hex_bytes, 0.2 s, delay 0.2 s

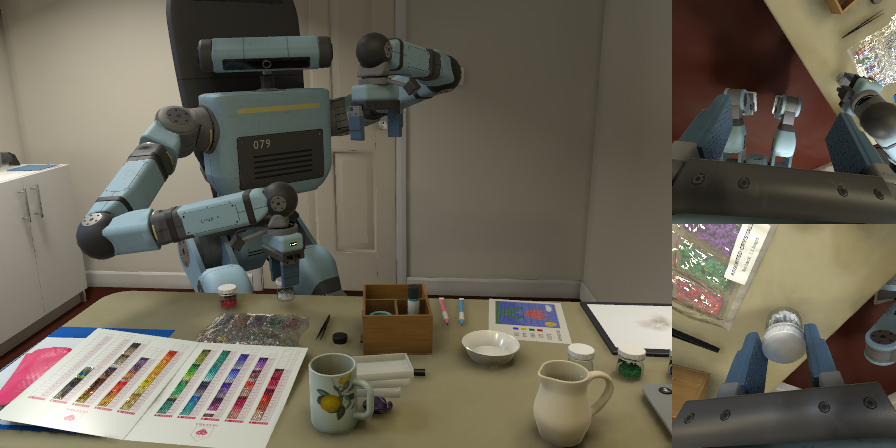R -127 435 1211, 1 100 0, -55 0 84, 39. L 84 136 1288, 1 100 -5, -82 -2 -58, 94. Camera 505, -1 25 97, 100 3 0

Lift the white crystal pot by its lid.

66C8066837FB7FD74DB0D65E75F91A6BBAE395723F
